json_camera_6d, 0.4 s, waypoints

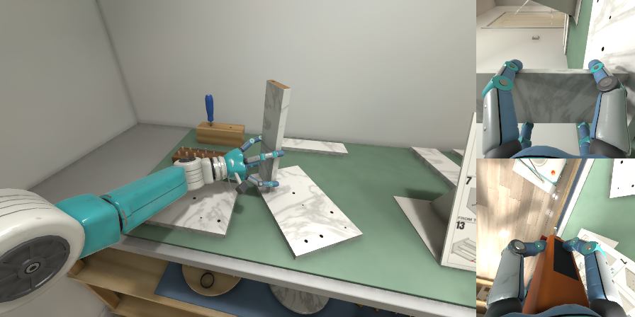R 390 87 138, 1 83 56, 59 -45 66, 36, tips 0 -25 122, 24 0 122, 0 25 122, -26 0 122. L 85 2 495, 96 -16 24, 20 97 -15, 115, tips 0 69 123, 69 0 122, 0 -60 126, -60 0 126. Base. Head 22 35. Camera 391, 0 -82 -57
{"right": {"position": [0.390, 0.087, 0.138], "rotation": [-0.804, -0.325, 0.498, 0.594, -0.455, 0.664], "gripper": 0.036, "thumb": [0.000, -0.025, 0.122], "index": [0.024, 0.000, 0.122], "middle": [0.000, 0.025, 0.122], "ring": [-0.026, 0.000, 0.122]}, "left": {"position": [0.085, 0.002, 0.495], "rotation": [0.209, -0.195, -0.958, 0.203, 0.967, -0.153], "gripper": 0.115, "thumb": [0.000, 0.069, 0.123], "index": [0.069, 0.000, 0.122], "middle": [0.000, -0.060, 0.126], "ring": [-0.060, 0.000, 0.126]}, "base": [0.000, 0.000, 0.000], "head": [0.377, 0.603]}

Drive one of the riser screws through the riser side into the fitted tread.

{"right": {"position": [0.390, 0.086, 0.137], "rotation": [-0.804, -0.325, 0.498, 0.594, -0.455, 0.663], "gripper": 0.022, "thumb": [0.000, 0.009, 0.099], "index": [-0.023, 0.005, 0.079], "middle": [0.002, -0.023, 0.072], "ring": [0.020, 0.007, 0.080]}, "left": {"position": [0.085, -0.022, 0.476], "rotation": [0.239, -0.125, -0.963, 0.160, 0.983, -0.087], "gripper": 0.100, "thumb": [0.000, 0.018, 0.122], "index": [0.016, 0.007, 0.120], "middle": [-0.001, -0.001, 0.115], "ring": [0.007, 0.007, 0.109]}, "base": [0.000, 0.000, 0.000], "head": [0.376, 0.603]}
